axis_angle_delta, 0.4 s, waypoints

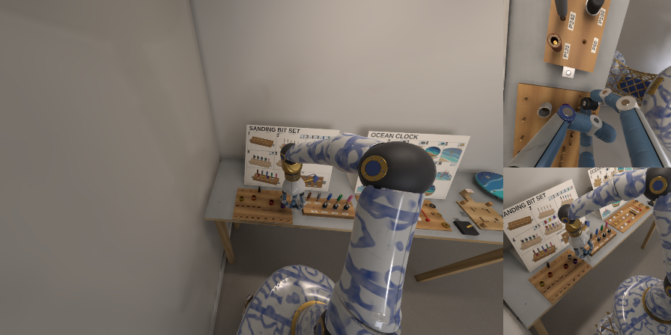R 435 144 914, -15 -26 -95, -99 0 15, 24, tips 0 29 102, 14 6 147, -15 6 147. Base. Camera 15 180 1541, 64 25 -72, 36 -93 0

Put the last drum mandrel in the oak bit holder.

position: 1.6 -3.1 2.2; rotation: -0.17 -0.91 -0.39 26.1; gripper: 0.9; thumb: 0.0 0.0 -0.1; index: -1.2 -0.2 -0.5; middle: 1.1 -0.2 -0.4
base: 0.0 0.0 0.0
